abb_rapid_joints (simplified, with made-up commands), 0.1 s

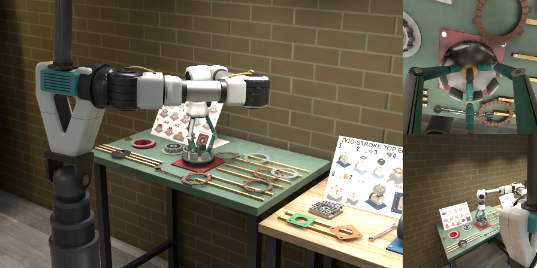R joints 91 55 -91 107 -95 86 -7, 495 -201 46, 0 0 -100, -51 -86 0, 33, tips 0 -23 199, 20 11 200, -20 11 199. Torso joints 260. Camera -1306 -1213 827, 83 46 -32, 48 -88 -1
MoveAbsJ [91.4,54.6,-90.9,107.0,-95.0,86.2,-6.9], v10, fine, tool0;
g_MoveTo 33.5;
Set_thumb [0.0,-23.4,199.3];
Set_index [20.0,11.5,199.7];
Set_middle [-19.9,11.5,199.3];
Set_torso [260.3];

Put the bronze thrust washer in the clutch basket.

MoveAbsJ [92.6,54.8,-90.1,107.5,-93.9,87.7,-6.7], v50, fine, tool0;
g_MoveTo 34.1;
Set_thumb [0.0,-23.6,200.0];
Set_index [20.6,11.9,199.9];
Set_middle [-20.5,12.3,200.1];
